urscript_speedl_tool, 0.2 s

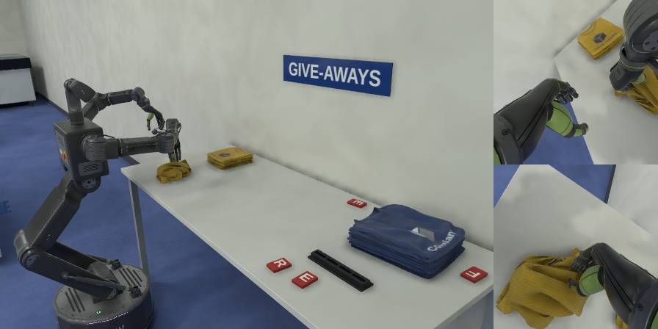R -449 755 2199, 14 91 -39, -30 41 86, 19, tips 15 30 124, 21 64 125, 4 64 125, -12 65 122, -27 66 110. L -560 585 2321, -11 99 -9, -81 -14 -56, 59, tips 15 -10 124, 21 -84 126, 4 -84 125, -13 -84 121, -27 -87 109. Base. Camera 828, -1 34 94, 100 3 0

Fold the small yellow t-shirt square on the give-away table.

speedl(in_tool([0.000, 0.003, 0.012, 0.00, 0.00, 0.00]), a=5) # right
rq_move(249) # right
set_thumb([0.008, 0.079, -0.026]) # right
set_index([-0.005, -0.036, -0.010]) # right
set_middle([0.000, -0.023, -0.007]) # right
set_ring([0.000, -0.020, 0.000]) # right
set_little([0.000, -0.023, 0.000]) # right
speedl(in_tool([0.000, 0.000, 0.000, 0.00, 0.00, 0.00]), a=5) # left
rq_move(98) # left
set_thumb([0.000, 0.000, 0.000]) # left
set_index([0.000, 0.000, 0.000]) # left
set_middle([0.000, 0.000, 0.000]) # left
set_ring([0.000, 0.000, 0.000]) # left
set_little([0.000, 0.000, 0.000]) # left
set_base([0.000, 0.000, 0.00])
